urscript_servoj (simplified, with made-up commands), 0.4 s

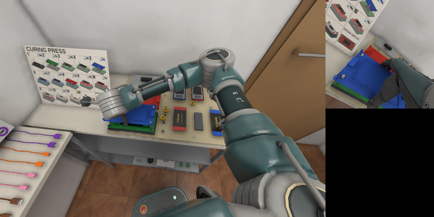R joints 87 21 -100 114 49 -98 119, 487 25 95, 1 2 -100, 92 -40 0, 96, tips 15 -14 122, 21 108 123, 4 108 124, -12 108 121, -28 102 104. Torso joints 613. Base. Head -17 53. Camera 124 -24 575, 57 -17 -80, -29 -96 0
servoj([1.5106, 0.3629, -1.7390, 1.9982, 0.8543, -1.7173, 2.0686])
rq_move(0)
set_thumb([0.015, -0.014, 0.122])
set_index([0.021, 0.108, 0.123])
set_middle([0.004, 0.108, 0.124])
set_ring([-0.012, 0.108, 0.121])
set_little([-0.028, 0.102, 0.104])
set_torso([0.613])
set_base([0.000, 0.000, 0.0000])
set_head([-0.2986, 0.9309])

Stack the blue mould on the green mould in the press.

servoj([1.5040, 0.3616, -1.7430, 1.9943, 0.8472, -1.7145, 2.0696])
rq_move(10)
set_thumb([0.014, -0.005, 0.124])
set_index([0.021, 0.101, 0.125])
set_middle([0.004, 0.106, 0.125])
set_ring([-0.012, 0.106, 0.122])
set_little([-0.028, 0.103, 0.104])
set_head([-0.2973, 0.9308])
